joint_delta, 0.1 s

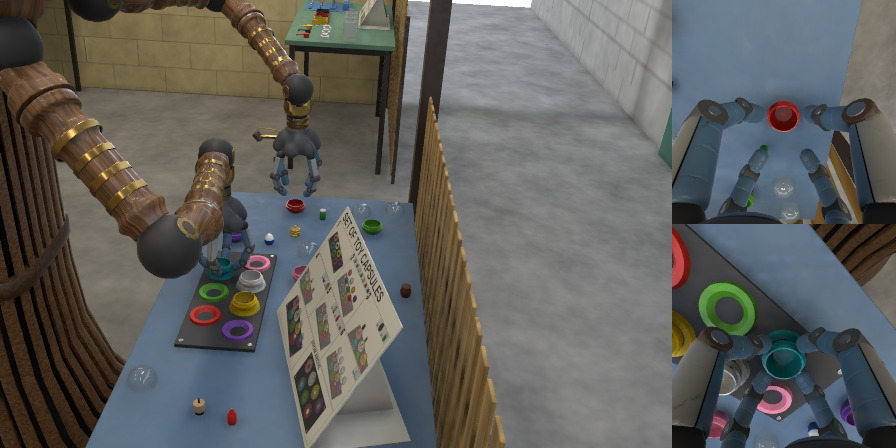R joints 36 54 -113 122 48 -92 8, 399 0 37, 0 0 -100, 9 100 0, 51, tips 0 -35 178, 35 0 178, 0 35 178, -36 0 178. L joints 65 85 -119 113 72 -65 9, 554 355 83, 0 0 -100, -71 71 0, 71, tips 0 45 179, 45 0 179, 0 -45 179, -45 0 179. Torso joints 478. Base. Camera 668 -1421 950, 0 87 -49, 100 2 5

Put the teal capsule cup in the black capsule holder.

R500500499499499501500485t500502500i497500499m500497499r503500499 L498492495493493503499500t500500500i500500500m500500500r501500500 B500500500
